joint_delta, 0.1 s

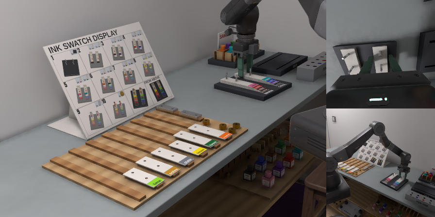R joints 7 66 58 0 56 -24, 691 -140 41, 0 0 -100, 30 -95 0, 47. Torso joints 466. Base. Camera -626 911 566, 82 -43 -37, -48 -88 -4

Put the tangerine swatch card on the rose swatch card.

R500480504500516500500 B500500500
